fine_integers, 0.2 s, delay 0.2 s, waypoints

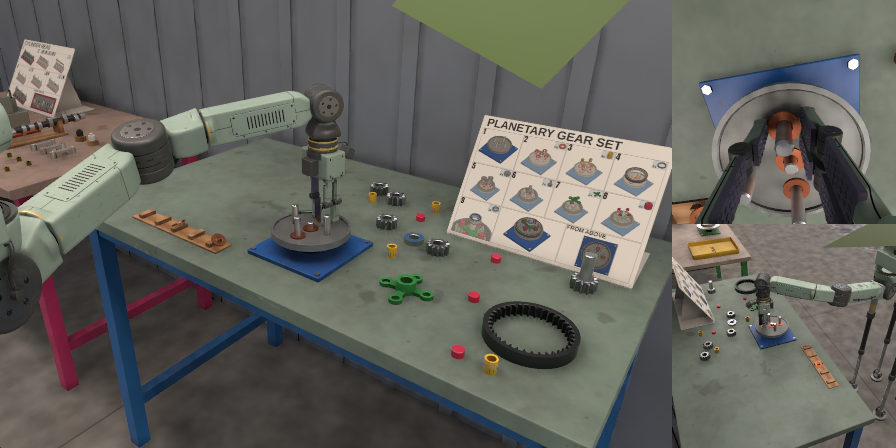R 869 -169 75, 0 0 -100, -33 -94 0, 32. Base. Camera -124 -720 600, 80 42 -44, 47 -88 1
86864,-16928,7482,-30951,5256,-47,3153,0,0,0

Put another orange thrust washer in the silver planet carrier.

86856,-16917,7067,-30963,5193,-32,2160,0,0,0
